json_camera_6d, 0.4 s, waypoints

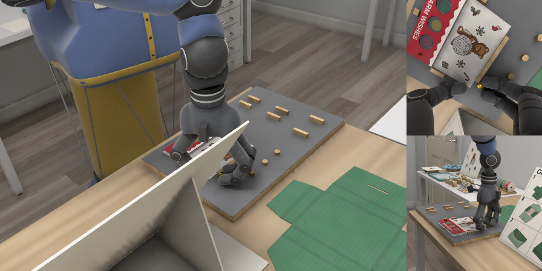R 22 81 834, 8 80 59, 96 10 -26, 26, tips 0 -25 159, 15 24 160, -15 23 160. Base. Camera 579, -7 -81 -59
{"arm": {"position": [0.022, 0.081, 0.834], "rotation": [0.262, -0.587, 0.766, 0.962, 0.096, -0.255], "gripper": 0.026, "thumb": [0.000, -0.025, 0.159], "index": [0.015, 0.024, 0.160], "middle": [-0.015, 0.023, 0.160]}, "base": [0.000, 0.000, 0.000]}

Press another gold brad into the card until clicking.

{"arm": {"position": [0.027, 0.082, 0.832], "rotation": [0.262, -0.586, 0.767, 0.962, 0.097, -0.255], "gripper": 0.026, "thumb": [0.000, -0.025, 0.159], "index": [0.015, 0.024, 0.160], "middle": [-0.015, 0.023, 0.160]}, "base": [0.000, 0.001, 0.000]}
